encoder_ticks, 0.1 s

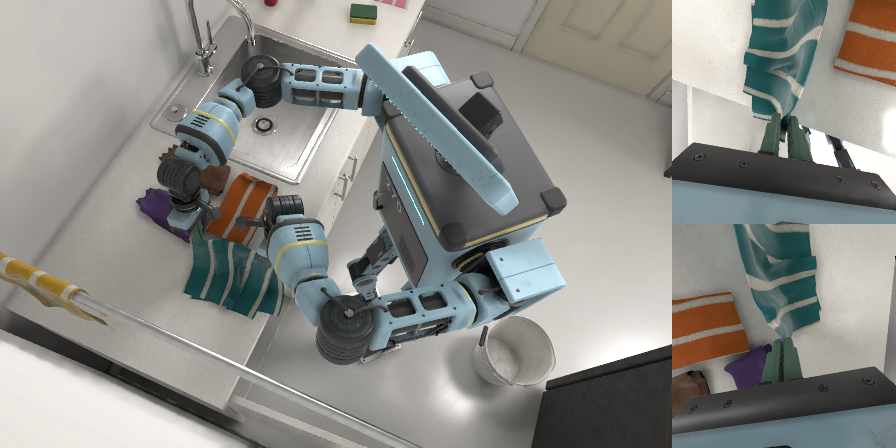R joints 94 31 -91 75 98 -75 -100, 554 -155 1035, 5 26 -96, 61 76 24, 3. L joints 107 3 -106 97 85 -80 55, 401 -40 1031, 24 9 -97, -61 -76 -22, 11. Torso joints 520. Base. Camera 472 400 2173, -21 -38 -90, -94 34 7
3122,2405,1013,2901,3165,1195,911,3,3263,2077,847,3150,3015,1135,2674,11,520,0,0,2048

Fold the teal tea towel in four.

3142,2397,1038,2887,3175,1183,924,1,3297,2096,866,3156,3034,1102,2634,7,520,0,0,2048
